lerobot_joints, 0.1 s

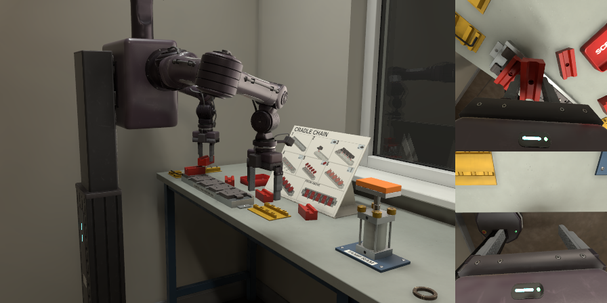R joints 106 98 -121 131 -80 -11 -61, 283 -369 138, -1 0 -100, 7 -100 0, 110. L joints 87 63 -104 109 -74 -7 -7, 421 287 114, 0 0 -100, 60 -80 0, 41. Torso joints 790. Base. Camera -405 -1378 471, 48 86 -17, 87 -49 0
{"right_j1.pos": 105.9, "right_j2.pos": 98.1, "right_j3.pos": -120.8, "right_j4.pos": 131.2, "right_j5.pos": -80.2, "right_j6.pos": -11.5, "right_j7.pos": -61.4, "right_grip.pos": 100, "left_j1.pos": 87.0, "left_j2.pos": 62.5, "left_j3.pos": -104.4, "left_j4.pos": 109.2, "left_j5.pos": -74.1, "left_j6.pos": -7.2, "left_j7.pos": -7.4, "left_grip.pos": 37, "t1.pos": 790.1, "forward.pos": 0.0, "left.pos": 0.0, "turn_left.pos": 0.0}

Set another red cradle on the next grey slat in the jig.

{"right_j1.pos": 105.8, "right_j2.pos": 98.1, "right_j3.pos": -120.8, "right_j4.pos": 131.2, "right_j5.pos": -80.2, "right_j6.pos": -11.5, "right_j7.pos": -61.4, "right_grip.pos": 100, "left_j1.pos": 86.7, "left_j2.pos": 61.7, "left_j3.pos": -104.7, "left_j4.pos": 113.0, "left_j5.pos": -74.0, "left_j6.pos": -8.3, "left_j7.pos": -17.1, "left_grip.pos": 1, "t1.pos": 790.1, "forward.pos": 0.0, "left.pos": 0.0, "turn_left.pos": 0.0}
